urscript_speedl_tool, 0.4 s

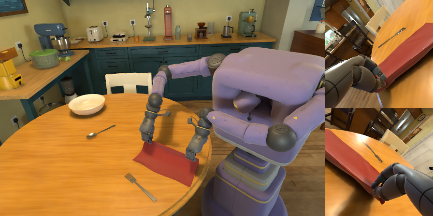R -91 640 808, 1 100 1, -55 1 -84, 0, tips 16 32 106, 26 42 107, 7 42 107. L 108 642 678, 0 100 0, 54 0 84, 0, tips 17 -32 106, 26 -42 107, 7 -42 107. Camera 699, -2 49 87, 100 4 0

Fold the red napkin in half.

speedl(in_tool([-0.001, -0.113, 0.083, 0.00, 0.00, 0.00]), a=5) # right
rq_move(255) # right
set_thumb([0.000, 0.000, 0.000]) # right
set_index([0.000, 0.000, 0.000]) # right
set_middle([0.000, 0.000, 0.000]) # right
speedl(in_tool([0.000, 0.113, 0.081, 0.00, 0.02, 0.00]), a=5) # left
rq_move(253) # left
set_thumb([0.000, 0.000, 0.000]) # left
set_index([0.000, 0.000, 0.000]) # left
set_middle([0.000, 0.000, 0.000]) # left
